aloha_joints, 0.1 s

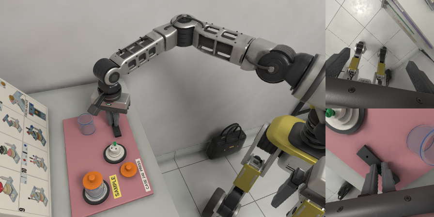R joints 10 90 -20 82 91 -80 -37, 349 -580 39, 0 0 -100, 48 -87 0, 9. L joints 110 8 -84 84 -71 100 -101, 402 -27 251, 0 0 -100, 0 -100 0, 110. Torso joints 404. Base. Camera 666 -169 620, -59 -39 -71, -61 79 7
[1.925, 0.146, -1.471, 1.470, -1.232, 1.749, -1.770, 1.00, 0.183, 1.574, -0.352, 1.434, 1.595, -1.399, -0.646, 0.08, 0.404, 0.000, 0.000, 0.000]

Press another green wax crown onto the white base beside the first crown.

[1.925, 0.147, -1.471, 1.471, -1.232, 1.749, -1.770, 1.00, 0.191, 1.591, -0.346, 1.440, 1.610, -1.415, -0.645, 0.00, 0.404, 0.000, 0.000, 0.000]
